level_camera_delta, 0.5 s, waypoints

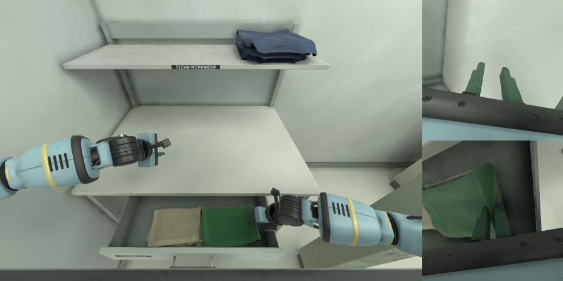R 180 673 236, -32 93 19, 94 33 1, 10. L -202 443 427, 14 69 71, 3 71 -70, 28. Base. Head 0 43. Camera 1416, 0 68 73, 100 0 0

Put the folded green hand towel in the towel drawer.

R510509500500500501496 L500500500500500500500 B500500500
